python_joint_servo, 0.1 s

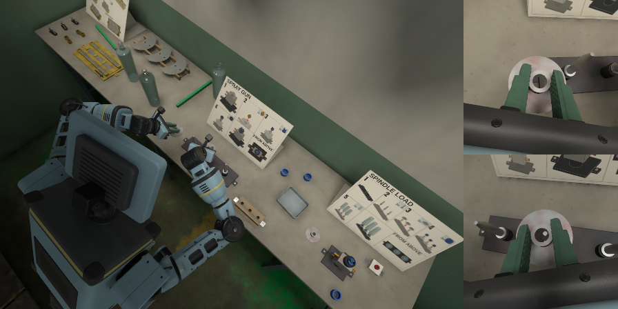R joints 108 18 -63 102 -135 90 52, 606 -7 172, 63 23 -74, 34 -94 0, 25. L joints 119 53 -79 122 -124 72 58, 577 188 157, 68 -18 -71, -26 -97 0, 24. Torso joints 337. Base. Camera 239 -385 1190, 37 24 -90, 67 -74 7
right.servo_j([1.886, 0.306, -1.106, 1.786, -2.349, 1.567, 0.911])
right.gripper.move(0.025)
left.servo_j([2.072, 0.925, -1.386, 2.134, -2.168, 1.253, 1.012])
left.gripper.move(0.024)
torso.move(0.337)
base.move(0.000, 0.000, 0.000)

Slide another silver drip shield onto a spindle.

right.servo_j([1.878, 0.312, -1.107, 1.786, -2.358, 1.552, 0.909])
right.gripper.move(0.000)
left.gripper.move(0.000)
